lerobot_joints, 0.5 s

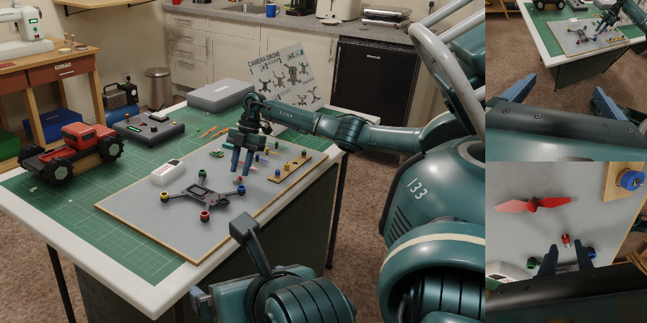R joints 68 32 -41 43 -108 96 100, 612 -321 51, 4 37 -93, -99 13 1, 32. L joints -8 57 58 143 -72 90 -2, 303 282 268, 59 -56 -58, -69 -72 -1, 110. Torso joints 325. Base. Camera 126 634 674, 39 -78 -48, -89 -45 1
{"right_j1.pos": 67.6, "right_j2.pos": 32.0, "right_j3.pos": -41.2, "right_j4.pos": 43.2, "right_j5.pos": -107.6, "right_j6.pos": 95.7, "right_j7.pos": 100.2, "right_grip.pos": 29, "left_j1.pos": -8.3, "left_j2.pos": 56.7, "left_j3.pos": 57.6, "left_j4.pos": 143.0, "left_j5.pos": -71.6, "left_j6.pos": 89.6, "left_j7.pos": -2.0, "left_grip.pos": 100, "t1.pos": 325.3, "forward.pos": 0.0, "left.pos": 0.0, "turn_left.pos": 0.0}

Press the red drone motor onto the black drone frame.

{"right_j1.pos": 66.4, "right_j2.pos": 32.4, "right_j3.pos": -37.2, "right_j4.pos": 38.5, "right_j5.pos": -101.9, "right_j6.pos": 94.9, "right_j7.pos": 94.7, "right_grip.pos": 29, "left_j1.pos": -8.3, "left_j2.pos": 56.7, "left_j3.pos": 57.6, "left_j4.pos": 143.0, "left_j5.pos": -71.6, "left_j6.pos": 89.6, "left_j7.pos": -2.0, "left_grip.pos": 100, "t1.pos": 325.3, "forward.pos": 0.0, "left.pos": -0.2, "turn_left.pos": 0.0}
